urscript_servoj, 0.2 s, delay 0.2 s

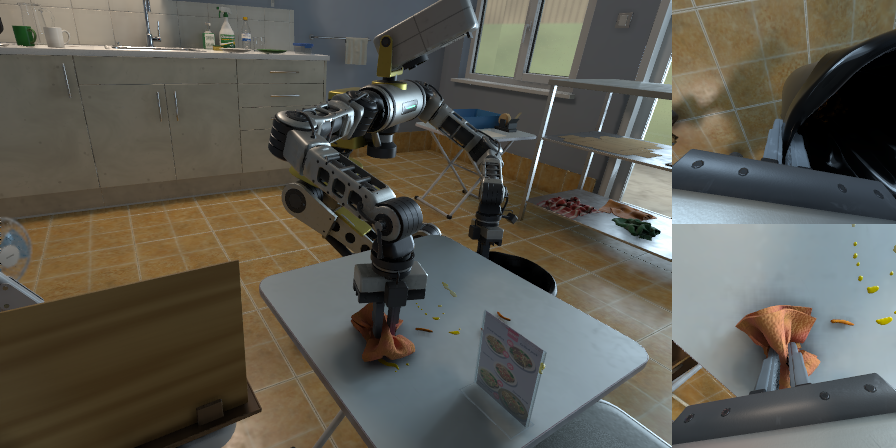R joints 63 90 -78 74 94 -75 34, 334 -616 557, 0 -1 -100, 76 65 -1, 13. L joints 58 12 -90 87 56 -75 -68, 397 -28 430, 7 -10 -99, 57 -81 12, 6. Torso joints 89. Base. Camera 531 -1155 1012, -44 79 -41, 86 51 4
servoj([1.1005, 1.5637, -1.3676, 1.2993, 1.6325, -1.3103, 0.5915]) # right
rq_move(225) # right
servoj([1.0156, 0.2122, -1.5720, 1.5140, 0.9837, -1.3156, -1.1782]) # left
rq_move(241) # left
set_torso([0.089])
set_base([0.000, 0.000, 0.0000])

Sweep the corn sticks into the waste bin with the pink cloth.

servoj([1.2491, 1.3829, -1.4610, 1.2840, 1.5728, -1.3594, 0.7076]) # right
rq_move(238) # right
servoj([1.0157, 0.2185, -1.5701, 1.5256, 0.9780, -1.3101, -1.1741]) # left
rq_move(254) # left
set_torso([0.088])
set_base([0.000, 0.000, 0.0002])
